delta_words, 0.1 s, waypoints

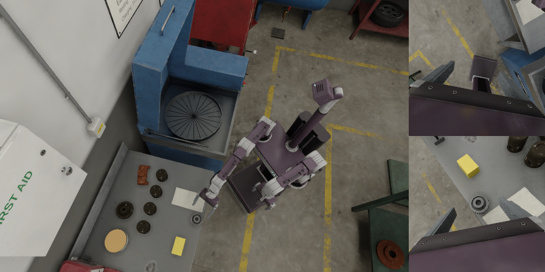R 28 1515 259, -36 81 -47, -78 1 63, 109. L 357 1327 287, 0 100 0, -51 0 86, 110. Camera 2526, 3 89 46, 100 -3 0

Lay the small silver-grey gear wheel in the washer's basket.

R down 11 cw 1 L down 11 away 1 tipaway 0
